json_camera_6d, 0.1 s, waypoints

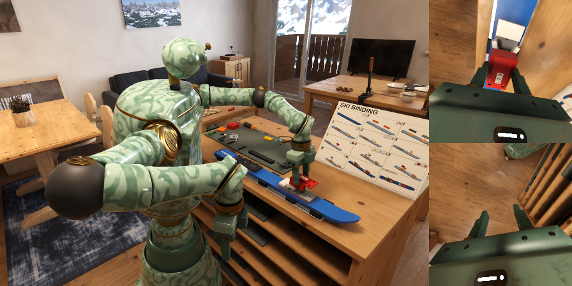R 37 259 660, 4 90 44, 29 -43 85, 54. L 319 131 959, 12 93 35, 77 -31 56, 49. Base. Camera 653, -4 -90 -44
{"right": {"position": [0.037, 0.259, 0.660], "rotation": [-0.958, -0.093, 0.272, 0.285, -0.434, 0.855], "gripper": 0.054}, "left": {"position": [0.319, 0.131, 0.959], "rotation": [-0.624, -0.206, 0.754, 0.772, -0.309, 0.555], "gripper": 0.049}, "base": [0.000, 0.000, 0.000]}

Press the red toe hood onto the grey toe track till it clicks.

{"right": {"position": [0.037, 0.259, 0.660], "rotation": [-0.957, -0.081, 0.278, 0.285, -0.434, 0.855], "gripper": 0.054}, "left": {"position": [0.320, 0.134, 0.960], "rotation": [-0.608, -0.222, 0.762, 0.787, -0.296, 0.542], "gripper": 0.039}, "base": [0.000, 0.000, 0.000]}
